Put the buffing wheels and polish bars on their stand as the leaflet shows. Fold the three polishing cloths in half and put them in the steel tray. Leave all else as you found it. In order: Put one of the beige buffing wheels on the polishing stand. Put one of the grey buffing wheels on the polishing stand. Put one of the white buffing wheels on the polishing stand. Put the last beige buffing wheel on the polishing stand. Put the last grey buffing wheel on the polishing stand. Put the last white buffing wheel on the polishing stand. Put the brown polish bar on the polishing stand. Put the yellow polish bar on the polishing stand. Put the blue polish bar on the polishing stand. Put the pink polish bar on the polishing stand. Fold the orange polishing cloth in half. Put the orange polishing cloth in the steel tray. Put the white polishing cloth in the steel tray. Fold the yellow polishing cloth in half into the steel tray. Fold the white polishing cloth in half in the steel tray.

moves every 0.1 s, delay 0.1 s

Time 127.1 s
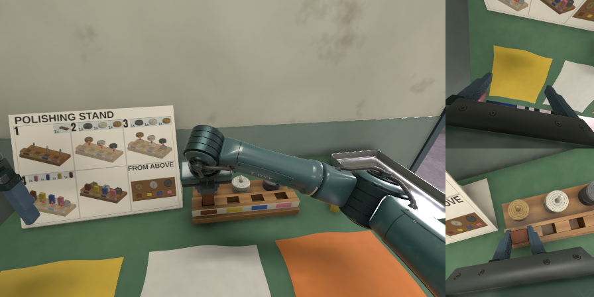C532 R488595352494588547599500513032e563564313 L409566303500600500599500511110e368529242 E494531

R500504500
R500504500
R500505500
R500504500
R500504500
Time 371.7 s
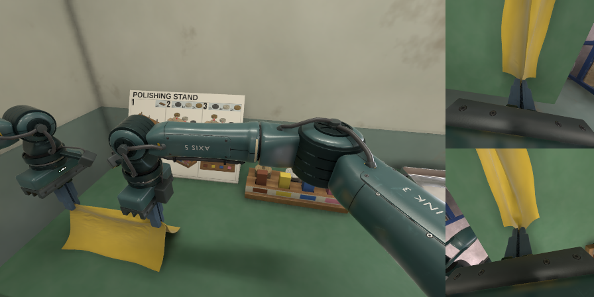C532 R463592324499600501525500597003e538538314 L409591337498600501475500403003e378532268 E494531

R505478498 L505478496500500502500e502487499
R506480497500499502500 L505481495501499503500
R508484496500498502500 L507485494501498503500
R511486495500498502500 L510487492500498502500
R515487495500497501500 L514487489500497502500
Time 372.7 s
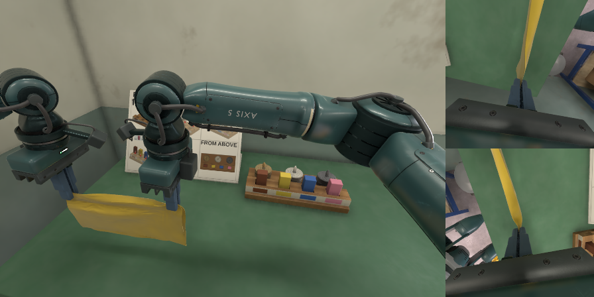C532 R477576318492600502514500599003e557532315 L423575326489599502486501401003e380524268 E494531

R524496491500495501500 L523497482500494502500
R518498493499496501500 L518498486500496501500
R509499497499497500500 L509499492500498501500
L503500497
R500500500
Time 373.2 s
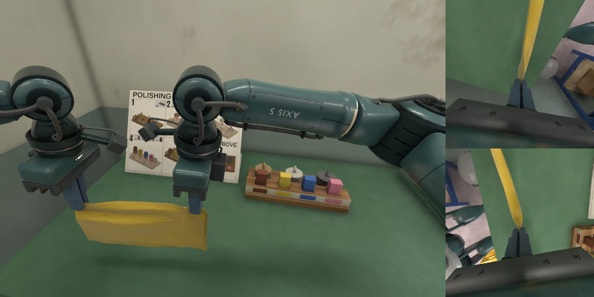C532 R486574315490600501507500600003e565533315 L432574318486599501493500400003e381522269 E494531

hold
hold
hold
hold
hold
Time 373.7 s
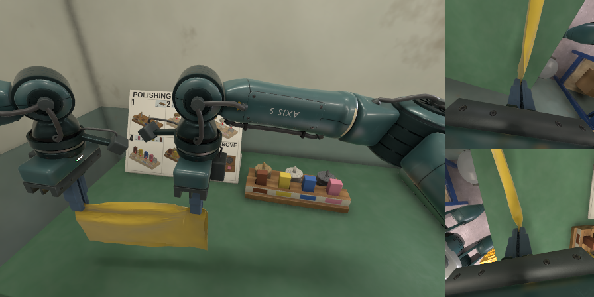C532 R486574315490600501507500600003e566533315 L432574318486599501493500400003e381522269 E494531

hold
hold
hold
hold
hold
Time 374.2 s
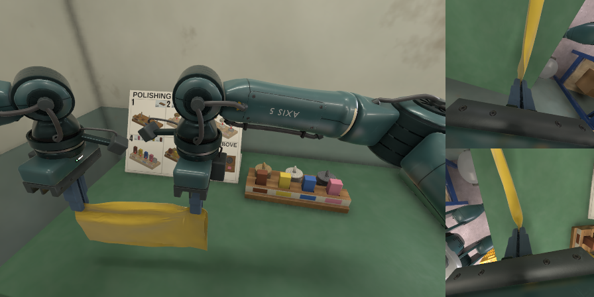C532 R486574315490600501507500600003e566533315 L432574318486599501493500400003e381522269 E494531

hold
hold
hold
hold
B501498495
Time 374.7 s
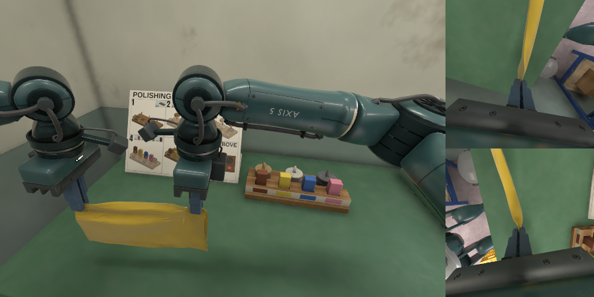C532 R486574315490600501507500600003e566533315 L432574318486599501493500400003e381522269 E494531

B502495486
B502491475
B503487465
B504484455
B505482447
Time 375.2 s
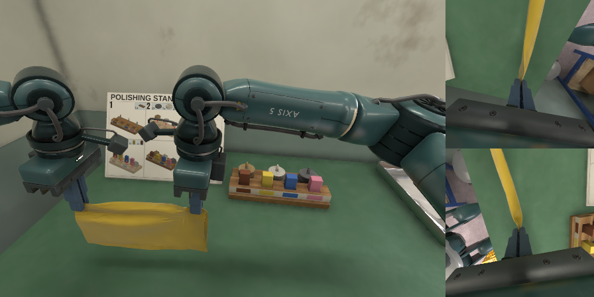C532 R486574315491600501507500600003e566533315 L432574318486599501493500400003e382522270 E494531

B506479439
B506476432
B506474427
B507473423
B507471420
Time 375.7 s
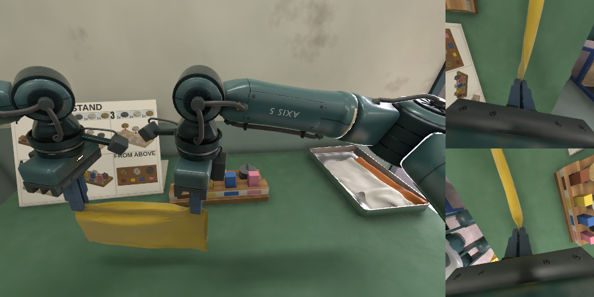C532 R486574315490600501507500600003e566533315 L432574318486599501493500400003e382522270 E494531

B507470418
B507470417
B507472419
B506472420
B506473425
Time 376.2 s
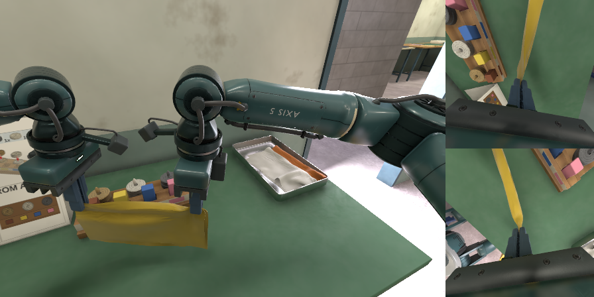C532 R486574315490600500507500600003e566533315 L432574318486599501493500400003e382522269 E494531

B506475430
B506477435
L499500500 B505480443
B504483451
B504486459
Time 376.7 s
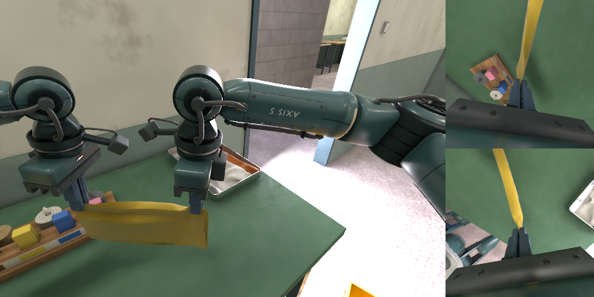C532 R486574315490600500507500600003e565533315 L432574318486599501493500400003e381522269 E494531

B503490470
B502493480
B501496490
hold
hold
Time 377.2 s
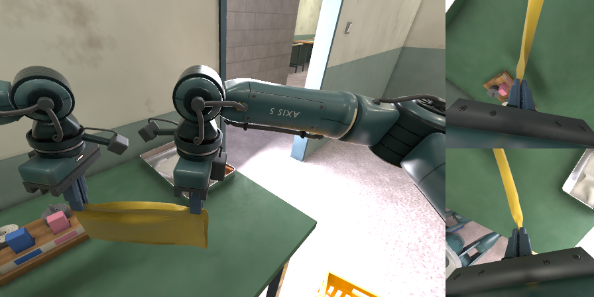C532 R486574315490600501507500600003e565533315 L432574318486599501493500400003e381522269 E494531

hold
hold
hold
hold
hold
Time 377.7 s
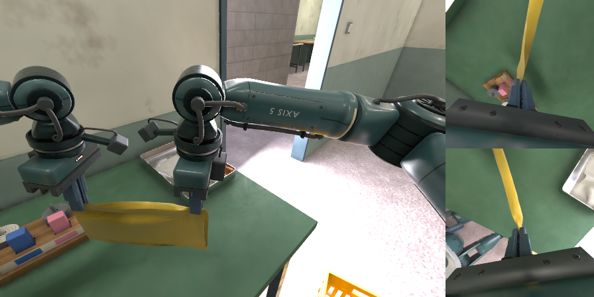C532 R486574315490600501507500600003e566533315 L432574318486599501493500400003e381522269 E494531

hold
hold
hold
hold
R499500504500502500500 L499500508501502501500
R498500508500505501500 L499500517502505502500
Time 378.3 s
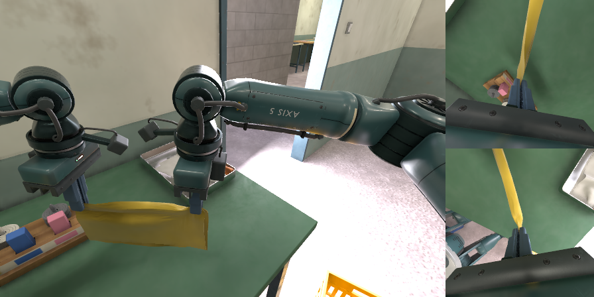C532 R486574315490600501507500600003e565533315 L432574319486599501493500400003e382522270 E494531

R496500513500508501500 L498501527503508502500
R495500516500510501500 L498501534504510502500
R493500518501510501500 L497501538505510502500
R493500518501510502500 L497501537506510503500
R492500517501510502500 L497500536506510502500
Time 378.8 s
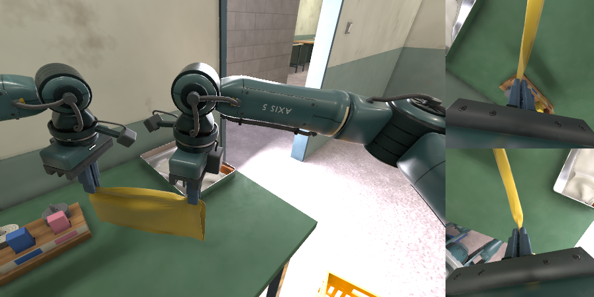C532 R483574323489599502522500597003e563533315 L431574335483598510478506403003e387522277 E494531

R492500517501510502500 L496500535506510502500
R490500517501510501500 L496500535506509502500e509500509
R489500517501509501500 L496501533506509501500e509500509
R489500516501509501500 L495501532506509501500e507502507
R488500516501509502500 L494501531506509501500e506504507
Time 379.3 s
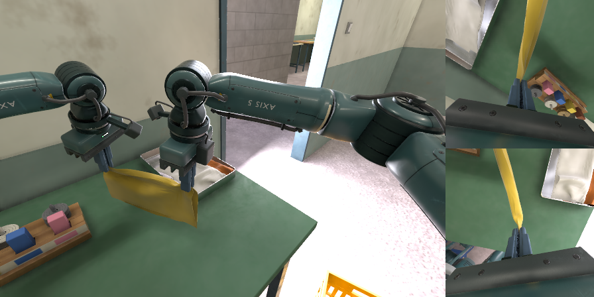C532 R478574332487599505539500592003e558532315 L429574353483596523461515409003e392523281 E494531

R486500516501509502500 L493501531506509501500e506504507
R485501516501509501500 L493501531506508500500
R483502516501509501500 L491502531506508500500
R481502517501510501500 L490502532506509499500
R479503517501510502500 L489503532505510499500
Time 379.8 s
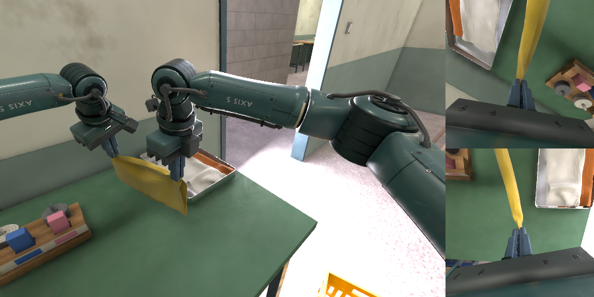C532 R470575340486599509554500584003e548532315 L425575370487593535448523418003e395526285 E494531

R478503517502510502500 L489504531505509499500
R479504517502509501500 L489505530506509499500
R481505516502508501500 L491505528506508499500
R483506516501508501500 L492506526506507499500
R486507515501507501500 L494507524506505498500
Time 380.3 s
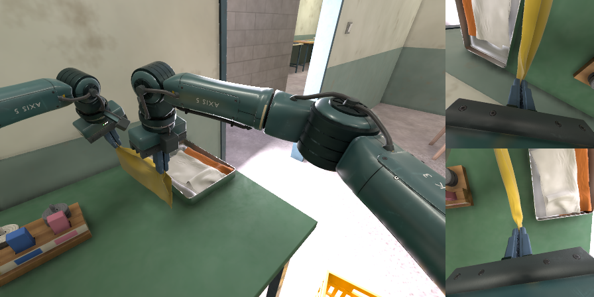C532 R459577349486598513567500574003e535533312 L419577385495589545436532430003e399532290 E494531

R491507513501505501500 L497508520506504498500
R496508512 L500508516506502498500
R504512513499501501500 L506512515506501498500
R511517515498501502500 L511517516506499497500
R517522518498501503500 L516522518506499497500
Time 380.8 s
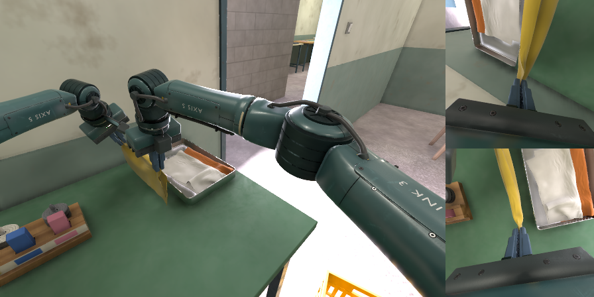C532 R457582356485598514572501570003e531536312 L420582395501584554434541437003e402538293 E494531

R520524519498500503500 L520523519506499497500
R520523518498500503500 L520523518506499497500
R519522517498500503500 L518521517507498498500
R519520516499499503500 L518519516507497498500
R519518516500499503500 L518517516507497498500
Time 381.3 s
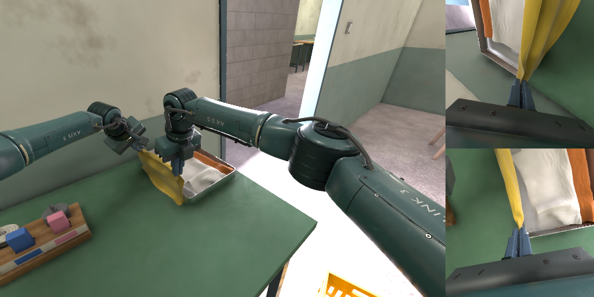C532 R467594366480597510572508569003e538544314 L429594405503578563438551440003e411545297 E494531

R519517516500500503500 L519513516508497498500
R520515517500500503500 L519510515509497498500
R520513516500499503500 L517506514509496498500
R519511515500499503500 L516505513508495498500
R516509513500498503500 L514502512507495498500
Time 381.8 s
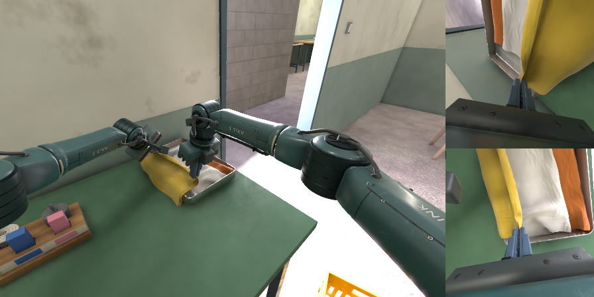C532 R477602374474596510570511571003e544549315 L439600412502568573444562444003e420550300 E494531

R515507512501498503500 L512502510507495499500
R514505511 L510502508507494500500
R513505510501499502500 L510502508507494500500
R512505510501498502500 L509501508506494499500
R513505510501498503500 L509501507506495499500
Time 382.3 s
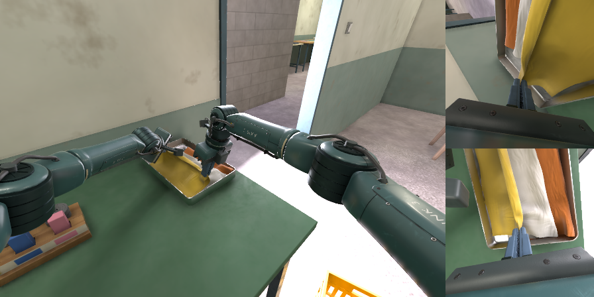C532 R485606381469595511567513573003e548551315 L445601417495558581451569447003e428553302 E494531

R512504509501498503500 L509501507506495499500
R512505509501499503500 L510502507506495499500
R512505508501499503500 L510503507506495498500
R512505508501498503500 L509502506506496498500
R512504508501498503500 L509502506506496498500
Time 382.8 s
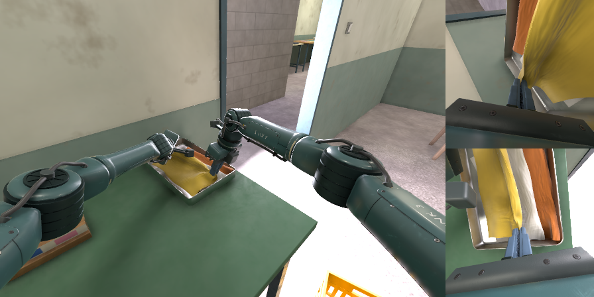C532 R491608386464593512564516575003e551553315 L450602421489550586458576451003e438557303 E494531

R511504508501499503500 L508502505506496498500
R509503506 L507503504504497498500
R506502504500499502500 L504502502503498499500e535513495
R503501502 L502501501502498499500e525507494
L501499500e510503498
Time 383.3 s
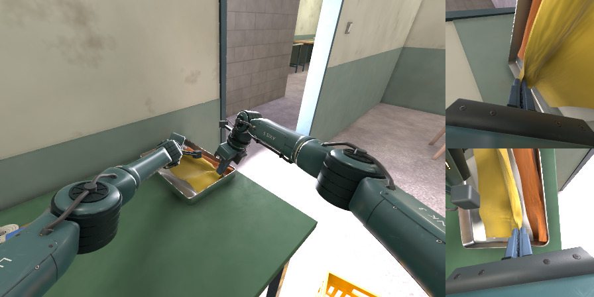C532 R495610389459591512562518576003e551555315 L454603423486544589462581455003e453562301 E494531

Le501501500
hold
hold
hold
hold
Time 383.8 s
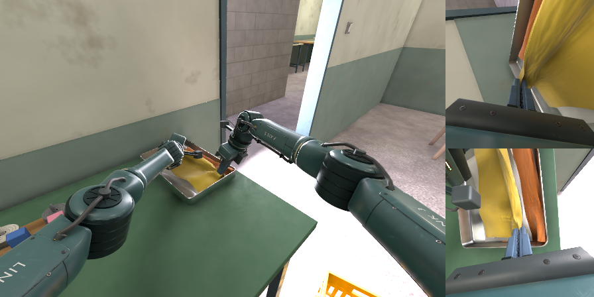C532 R495610389459591512562518577003e551555315 L454603423486544589463581454003e453563301 E494531

hold
R501500499
R502500499
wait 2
R500500500
L499500500
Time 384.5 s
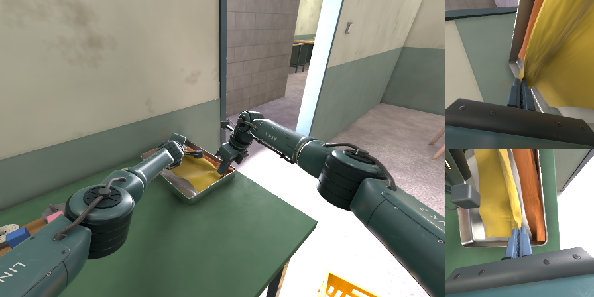C532 R496610389459591512562518577003e552555315 L454603423486544589463581454003e453562301 E494531

L499500500500500500530
hold
hold
hold
hold
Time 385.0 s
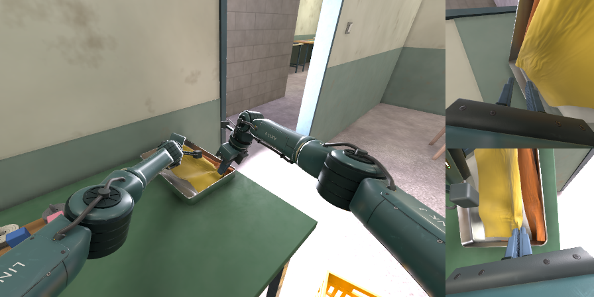C532 R496610389460591512562518577003e551555315 L454603423486544589463581454033e453562301 E494531

hold
R500500500500500500524
hold
hold
hold
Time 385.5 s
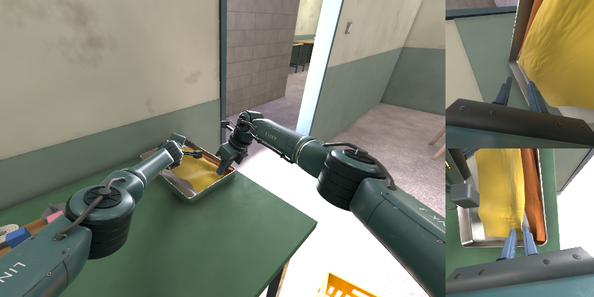C532 R496610389460591512562518577023e552555315 L454603423486544589463581454033e453563301 E494531

hold
hold
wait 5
R500497499500500500503 L504493501499502501505e477487505
R501494499501501499500 L502492495498502501500e454474509
R502492499 L496495490497501501500e456473506
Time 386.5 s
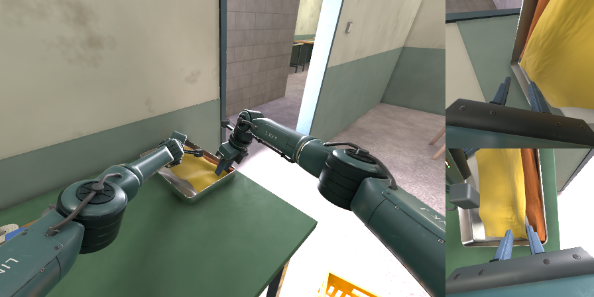C532 R496609389460591512562517576030e553554315 L455601422487545589461580454038e444557303 E494531

R501491498500500499507 L496495488496502501508
R503485496500501499500 L499487482493504502500
R504477495501502498515 L499478473490505503512
R505473493502502497500 L497474467487506503500
R506473491502501497523 L495477466485506503516
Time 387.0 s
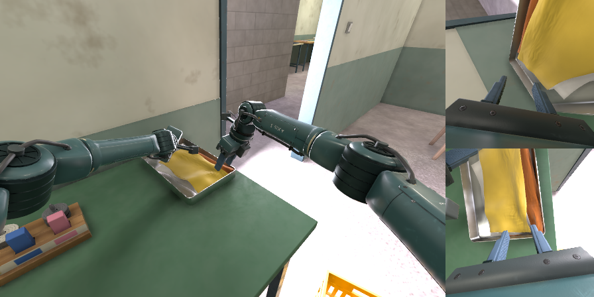C532 R498599387463592515565514575052e560550316 L453593411491556582455571446058e424540302 E494531

R508473489502500496500 L491479467484506502500
R508473488501500496517 L490482467484506502511
R506478489501500496500 L491485471486505501500
R504484492501500497500 L494490478488504501500
R503492496 L497494488
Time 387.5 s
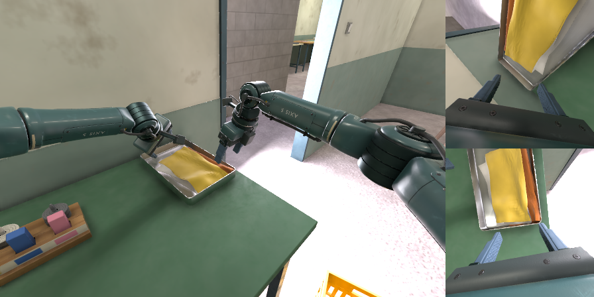C532 R501587381470594518566507575077e568543315 L449584395495575567447555435077e412528296 E494531

L499498496497501500500
R500500499
hold
R500500500
hold
hold
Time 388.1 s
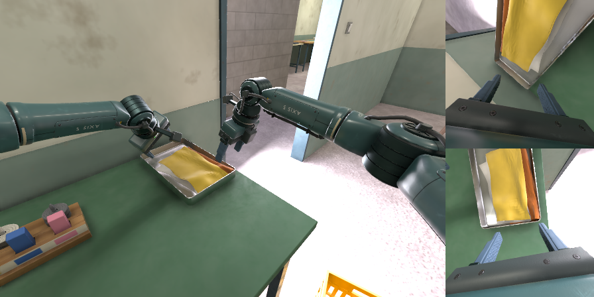C532 R502586381470594518565507575077e568543315 L449584394496576565447553434077e411528296 E494531

L501500500
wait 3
R498500500500500500497 L496497490497498500504
R495500500 L492494479494497500513
R492499500501501499496 L487490466490496499500
R490499501501502499494 L484489456487495499510
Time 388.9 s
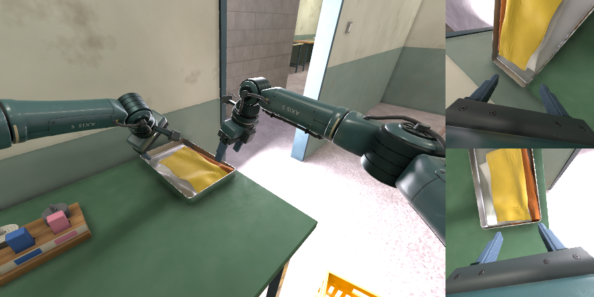C532 R500586381470594518566507575072e567542316 L447582388494580560449549430090e407525293 E494531

R489499501501502499500 L483487451486494499500e478481481
R489499501501502499497 L483487450485493499510e479482480
R489499501501502499500 L483488450485493499500e480485480
R489499501501502499496 L483489452485493498500
R489499501502502499500 L484491454487491497500
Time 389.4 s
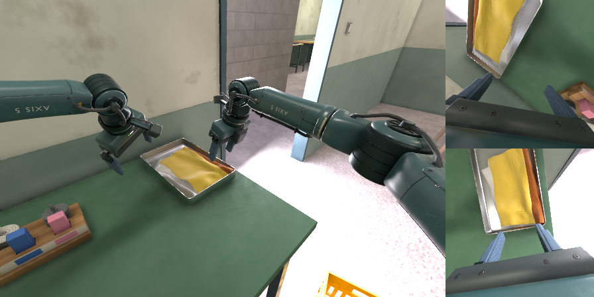C532 R495586381473594520568504573062e561542316 L438576363491592538458531414109e395517282 E494531

R489499501502502499496 L485493457491488497500
R489499501501501499500 L485495459493486497500
R489499501501502499497 L486497460493485496500
R489499501501502499500 L486498462494484495500
R489500501501502499496 L486497462494484495500e483498476
